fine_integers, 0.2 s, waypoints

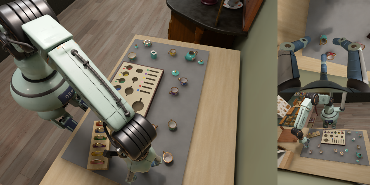R 572 -230 94, -1 0 -100, 17 99 0, 64, tips 0 -47 147, 31 18 147, -31 18 147. Base. Camera 660 -344 682, -28 53 -80, 93 36 -8
57179,-23019,9394,-2677,-31180,-38,6376,0,-4717,14679,3136,1814,14692,-3138,1812,14694,0,0,0

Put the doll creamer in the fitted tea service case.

57278,-22976,8694,-2714,-31251,-14,3833,0,-2672,14687,2293,1329,14695,-2296,1328,14697,-59,1,0
